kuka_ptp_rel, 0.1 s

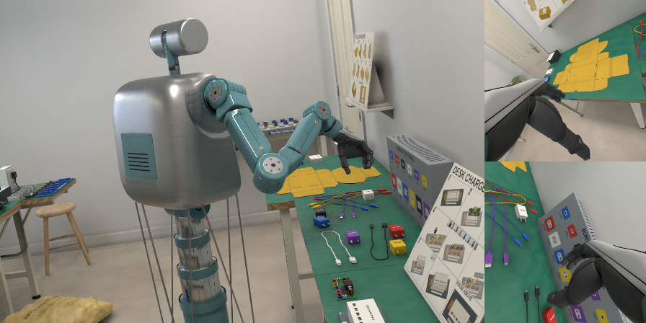R joints -17 38 33 133 26 -90 12, 326 -496 990, -8 -25 -96, 96 -29 0, 60, tips 15 9 125, 24 84 126, 7 85 125. L joints 14 6 -19 143 -4 -115 18, 375 165 1015, 0 0 -100, -100 0 0, 96, tips 15 12 123, 21 -106 124, 4 -106 125. Torso joints 378. Base. Camera -1151 -1555 1424, 67 72 -20, 70 -69 -15

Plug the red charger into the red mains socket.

R: PTP_REL {A1 -0.27, A2 -0.72, A3 0.27, A4 -3.54, A5 -3.32, A6 1.87, A7 0.83}
R: GRIP(60.0)
L: PTP_REL {A1 0.02, A2 -0.01, A3 -0.01, A4 -0.05, A5 -0.01, A6 0.01, A7 0.00}
